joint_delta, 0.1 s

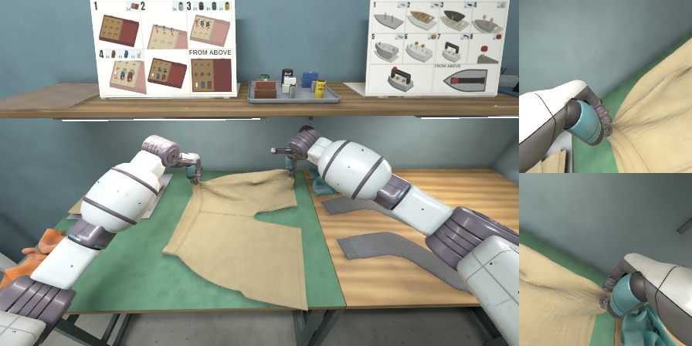R joints 89 31 -62 84 -146 74 -129, 913 -137 882, 3 -1 -100, 100 -8 4, 0, tips 22 51 151, 29 71 153, 6 70 153. L joints 68 34 -29 90 34 -74 19, 876 274 872, 5 -1 -100, -99 9 -5, 0, tips 23 -48 152, 30 -68 154, 6 -65 153. Torso joints 434. Base. Head 0 37. Camera 224 0 1402, 80 0 -60, 0 -100 0

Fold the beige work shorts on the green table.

R483520508560481525528500t501514494i500488495m500497498 L487508507523498507509500t501479492i499517493m501505497 B500500500
